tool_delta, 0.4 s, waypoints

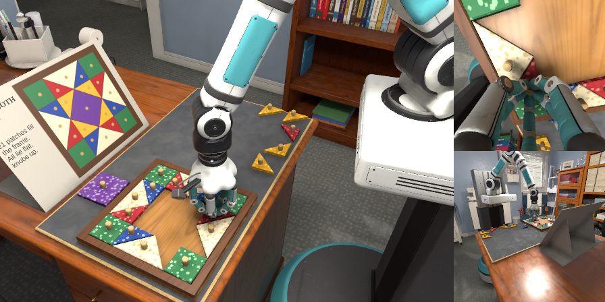R -26 645 589, 0 100 0, 11 0 99, 8, tips 0 -12 146, 13 -4 147, 7 10 147, -7 9 147, -11 -4 147. Base. Camera 704, 0 63 78, 100 -1 0

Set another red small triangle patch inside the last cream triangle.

R498501504500500499503t500498499i501500500m501501500r499501500l497500500 B500500499
